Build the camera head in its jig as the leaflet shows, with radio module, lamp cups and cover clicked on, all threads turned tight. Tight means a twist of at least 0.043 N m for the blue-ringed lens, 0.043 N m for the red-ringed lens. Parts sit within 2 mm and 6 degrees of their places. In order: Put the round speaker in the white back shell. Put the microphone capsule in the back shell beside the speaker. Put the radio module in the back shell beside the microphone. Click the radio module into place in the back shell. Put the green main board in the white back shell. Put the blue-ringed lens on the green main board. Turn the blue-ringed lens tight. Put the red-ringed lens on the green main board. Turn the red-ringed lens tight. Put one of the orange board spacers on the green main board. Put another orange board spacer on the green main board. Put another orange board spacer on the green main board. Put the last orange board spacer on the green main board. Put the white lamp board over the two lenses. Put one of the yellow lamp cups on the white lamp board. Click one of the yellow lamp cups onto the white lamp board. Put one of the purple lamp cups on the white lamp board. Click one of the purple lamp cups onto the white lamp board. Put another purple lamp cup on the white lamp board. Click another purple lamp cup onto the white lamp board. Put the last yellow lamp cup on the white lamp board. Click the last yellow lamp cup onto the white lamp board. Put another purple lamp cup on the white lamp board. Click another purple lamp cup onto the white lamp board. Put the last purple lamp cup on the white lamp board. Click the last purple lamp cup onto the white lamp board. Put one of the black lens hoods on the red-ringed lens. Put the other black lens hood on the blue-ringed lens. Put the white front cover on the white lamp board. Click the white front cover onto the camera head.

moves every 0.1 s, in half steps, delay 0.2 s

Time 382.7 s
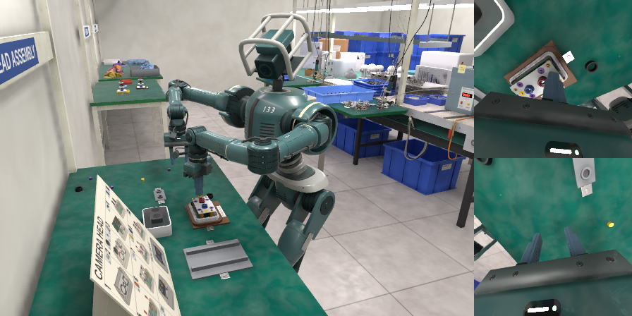C521 R441638590499600501402499481045e432576664 L467645533500600501548499588000e518589479

L500522500
L502528499
L502532499
hold
hold
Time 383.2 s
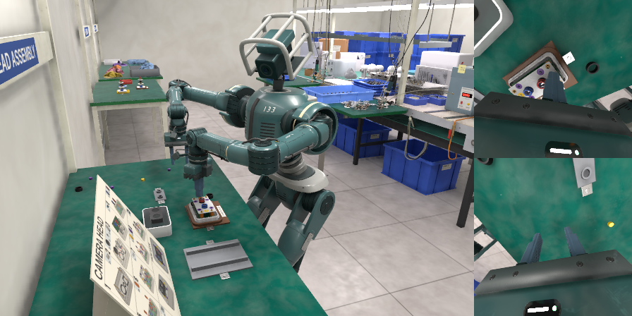C521 R441638591499600501402499481045e432576664 L467647533499600500548500588000e518590479

L501514497
R497502499500500500479 L501498497
R492504510 L504484495502498499500
R486506526 L508470490500496500540
R476514547 L522466471500494500540
R465524567 L537468451500492500540e551478461
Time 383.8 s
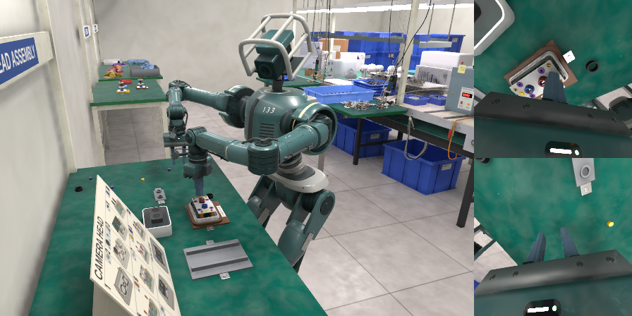C521 R440639592499600501402499481026e432577665 L467645532501600501548499588000e518589478

R459528578 L553476428500488500532e575482450
R457528582 L565482418500488500500e589486450
R457532582 L570488410499488498500
R459532578 L570488410499486498500
R465536567500498500500 L568488411499486498500
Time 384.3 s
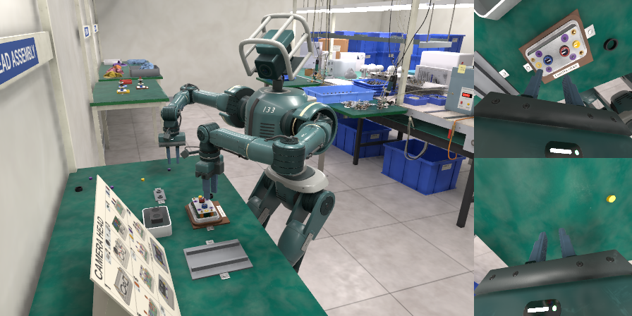C521 R430646611499600500402499481024e443584682 L480638516500600501540499592044e534585468

R472538552 L570492410499488498500
R482534531 L568492408499488498500
R493526514 L570492410500486500500
L568492411500486500500e607494501
R500504500 L566494412499488498500
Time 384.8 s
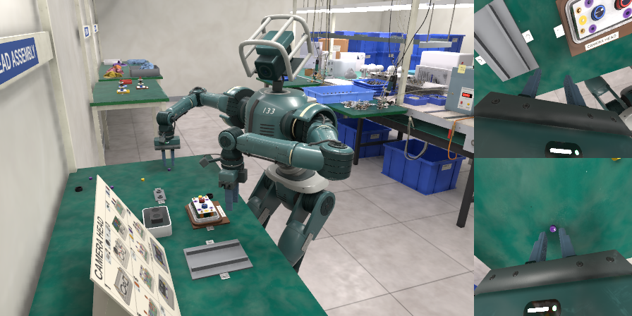C521 R423655624500600500402500480024e454589692 L499635492500600501528499596045e563585460

L558502422499488498500
L550514438501490497500
L533520459499494498500
L517522479499496498500
L504514492
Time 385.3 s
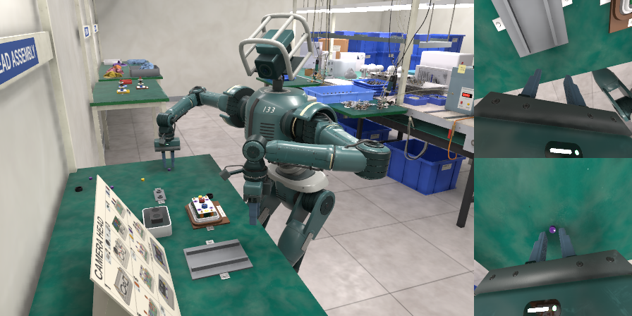C521 R423656625499600501402500480024e454589692 L514636473500600501518499598045e587585462

L501506497
hold
hold
R498506501
R498512501
R500514500
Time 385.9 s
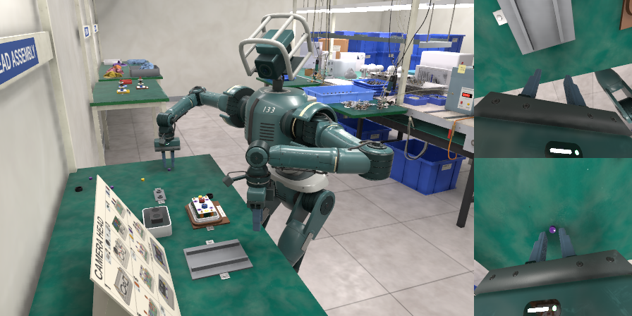C521 R423656625499600501402500480024e454589692 L516639471501600501517499599045e589586463

R500512500
R500510500
R500508500
hold
R500502500
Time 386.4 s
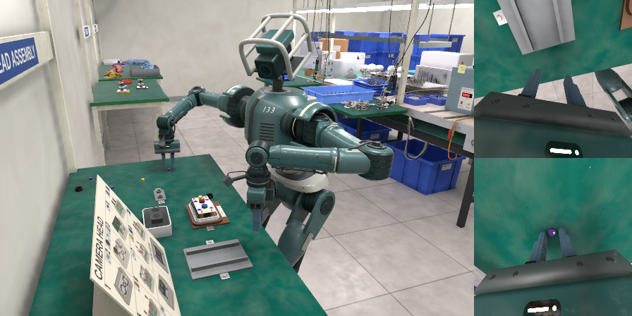C521 R423659625499600501402500480024e453589691 L515638471501600501517499599045e589586463

R500500500500502500486
hold
hold
hold
R500498500500498500497
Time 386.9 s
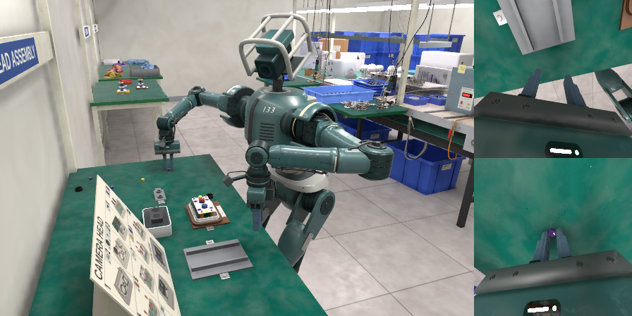C521 R423659625500600501402500481012e453589691 L515638471501600501517499599045e589586463

R502488496500496500500
R504476488500492500500
R514468467500484500500
R523468444500478500500
R530474419500472500500 L500500500
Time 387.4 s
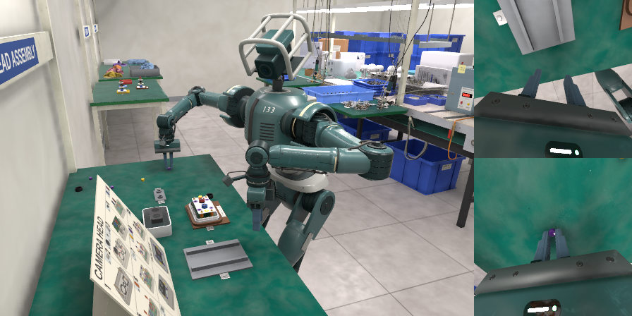C521 R423657624499600501402500478011e453588691 L515638471501600501517499599045e589586463

R536482406500466500500e435470428
R538486399500464500500
R538486399500466500500
R540488398499466498500
R540490398499464498500
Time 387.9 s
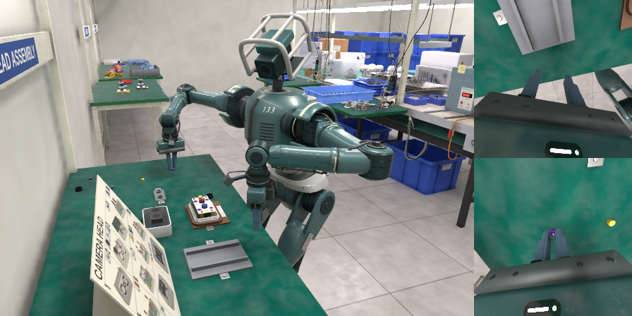C521 R431650603499600501412499453011e438582676 L515638471501600501517499599045e589586463

R539490397500464500500
R539488397500466500500e467476387
R538488399499466498500
R538488399497464499500
R540488398497464499500
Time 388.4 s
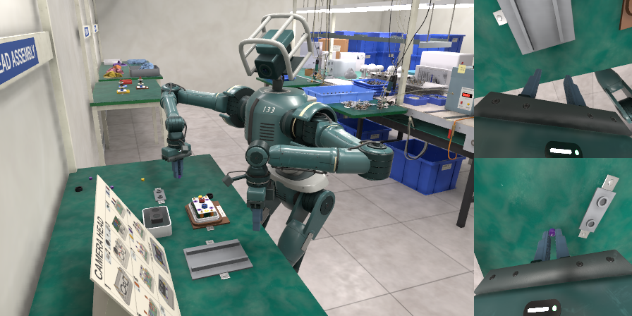C521 R442647576499600501431500428011e426577647 L515638471501600501517499599045e589586463

R540488398500466500500
R537488398500466500500
R537488398500464500500e521494395
R538488399497464499500e528492399
R540488398497466499500e533500403
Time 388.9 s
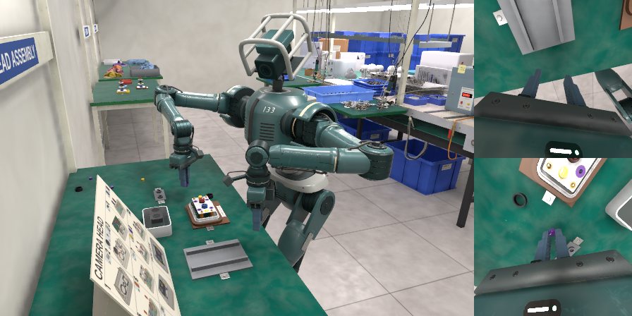C521 R452644549499600501457500410011e426575617 L515638471501600501517499599045e589586463

R538490399500466500500e538510407
R536496403500466500500e545510409
R530506419498472501500
R524514438497478499500
R513520462497484499500
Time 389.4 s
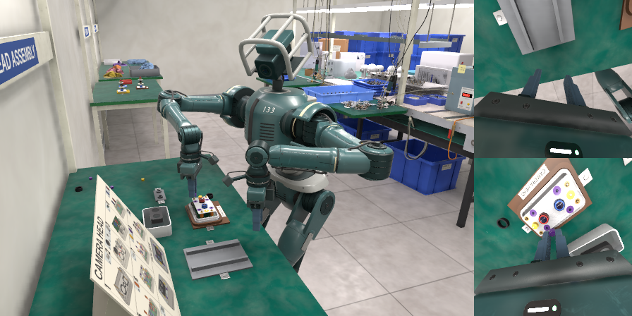C521 R462642522499600501488501401011e436576591 L515638471501600501517499599045e589586463

R505522482498490501500
R502516496
R500506500500500500500
R498500501
hold
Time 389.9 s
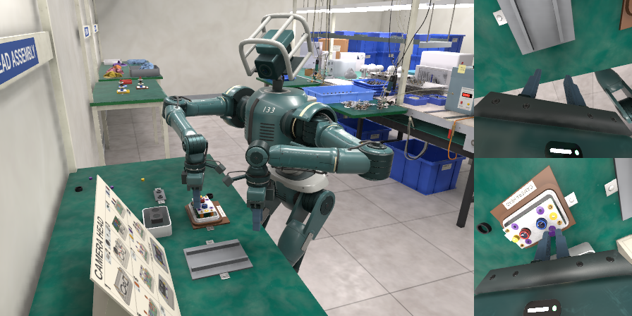C521 R466646513499600500501500400011e441579582 L515638471501600501517499599045e589586463

hold
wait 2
R500502500501500502500
R500506500
R500508500499500503500
R500508500
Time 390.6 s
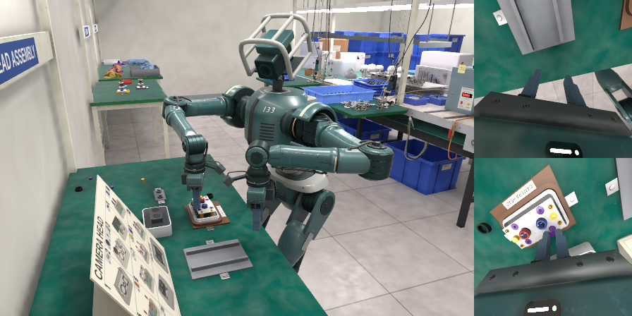C521 R466646513498600500501500400011e441579582 L515638471501600501517499599045e589586463

R500508500
R502508499
R500506500
hold
hold
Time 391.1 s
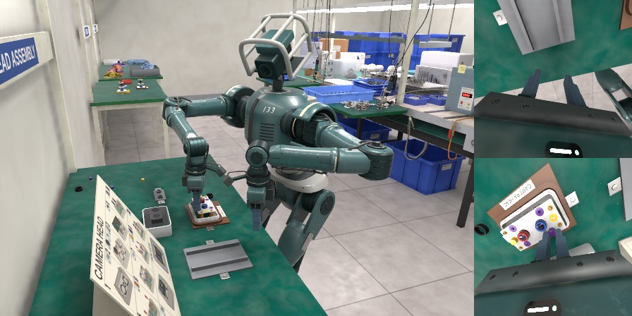C521 R466648513497600500501500400011e441580582 L515638471501600501517499599045e589586463

R500502500
R500502500502500499505
hold
hold
hold
R500498500
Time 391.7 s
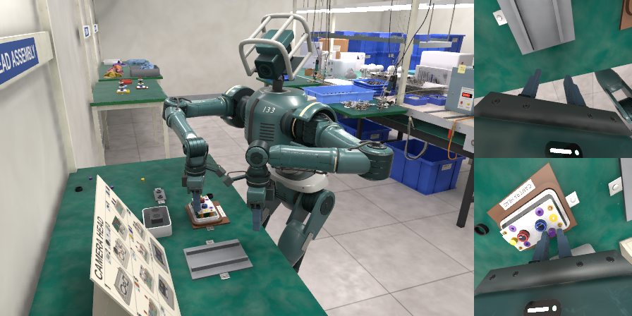C521 R466648513498600501501501400016e441580582 L515638471501600501517499599045e589586463

R500488500
R500478500
R500482500
R500492500499500498500
hold
hold
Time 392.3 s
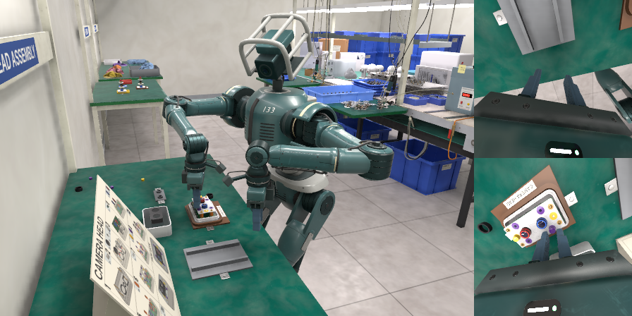C521 R466645513498600501501501400016e441579582 L515638471501600501517499599045e589586463

hold
R500502500500500500484
hold
hold
hold
R500502500
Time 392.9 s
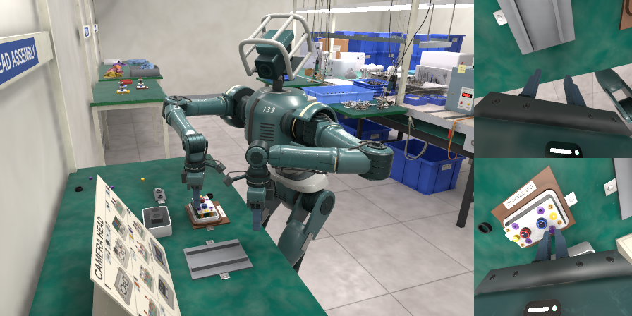C521 R466645513499600500501500400009e441579582 L515638471501600501517499599045e589586463

R500510500
R500516500
R500520500
R498524501
R500530500
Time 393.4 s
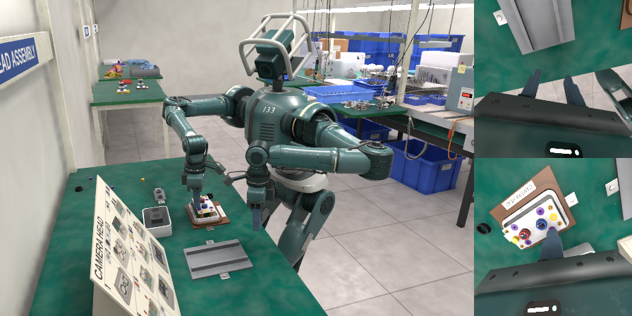C521 R466646513499600500501500400000e441579582 L515638471501600501517499599045e589586463

R500532500
hold
hold
R498516501
R498498501
R495486503500502500500
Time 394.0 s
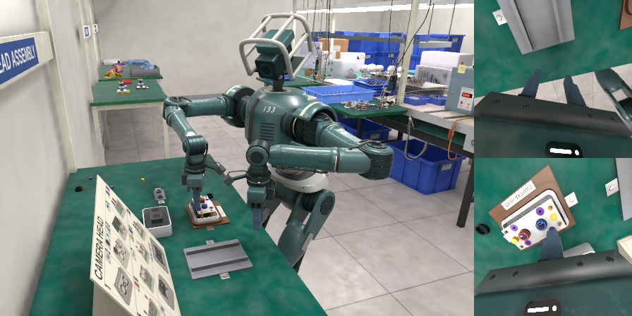C521 R466647513499600499501499400000e441580582 L516638472501600501517499599045e589586463

R488474508498502501524
R471472522500504500500
R450480536500504500500
R427492549500506500500
R415500560500508500500
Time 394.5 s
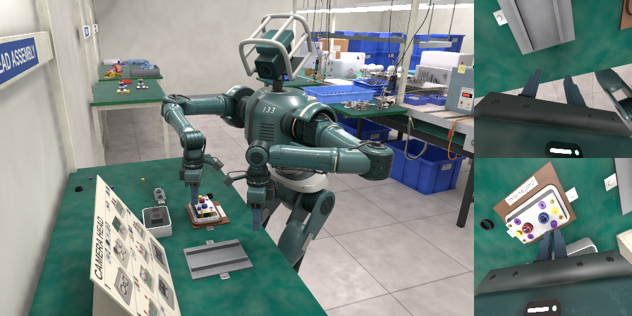C521 R463643515499600500499500400011e439578585 L516638471501600501517499599045e589586463

R408506564500508500500
R408510564500508500500
R410512563500508500500e475500570
R410510563502508499500
R408508564501508502500
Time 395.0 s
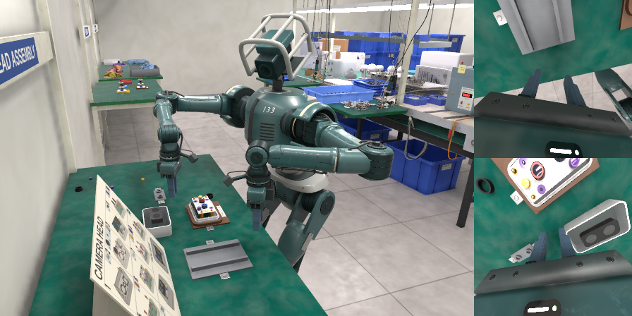C521 R441643530499600499493499400024e429578604 L515638471501600501517499599045e589586463

R408510564501508502500
R410510563500508500500
R410510563500508500500
R410510563500508500500
R408510564500508500500
